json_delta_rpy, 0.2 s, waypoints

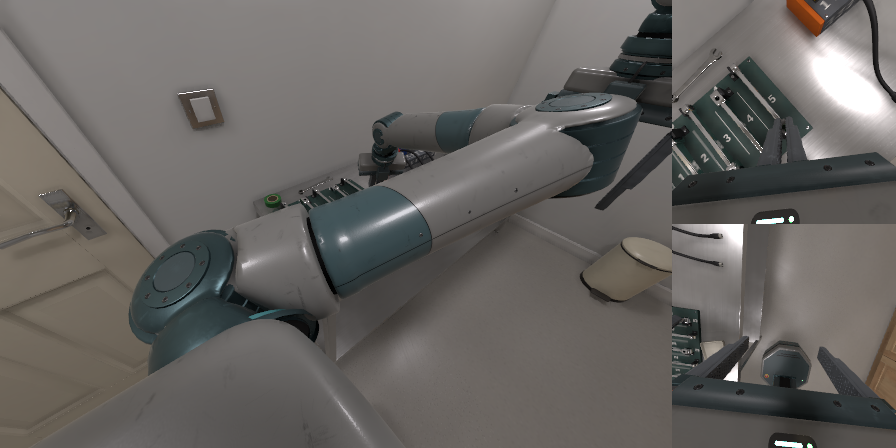R 628 111 294, 0 0 -100, 0 -100 0, 128. L 589 509 64, 19 28 -94, 84 -55 0, 8. Camera 105 68 517, 43 59 -69, 81 -59 0

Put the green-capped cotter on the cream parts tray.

{"right": {"position": {"x": -0.1, "y": -0.1, "z": 0.1}, "rotation": {"roll": 0.0, "pitch": -0.1, "yaw": 0.0}}, "left": {"position": {"x": -0.6, "y": 0.2, "z": 18.8}, "grip": 0.00}}
